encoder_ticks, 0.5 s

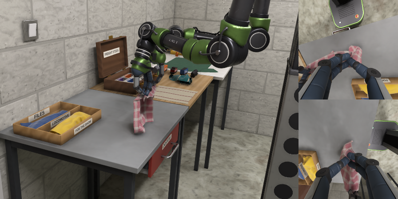R joints -18 -6 103 -2 -53 -167, 483 -76 990, 4 13 -99, -99 -14 -5, 0, tips 0 -6 146, 12 6 147, -12 6 146. L joints -23 3 95 -28 -99 -91, 460 84 990, -7 -20 -98, 33 92 -21, 0, tips 0 5 145, 12 -4 146, -12 -4 147. Torso joints 843. Base. Camera 12 1216 1381, 33 -89 -33, -93 -37 5
1840,1976,3216,2023,1448,152,0,0,-6,146,12,6,147,-12,6,146,1785,2085,3127,1727,926,1012,0,0,5,145,12,-4,146,-12,-4,147,843,0,0,2048

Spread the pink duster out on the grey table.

1860,2048,3101,2033,1486,139,0,0,10,137,12,-7,141,-12,-7,140,1810,2154,3001,1729,979,1036,0,0,-9,137,12,6,141,-12,8,140,843,0,0,2048
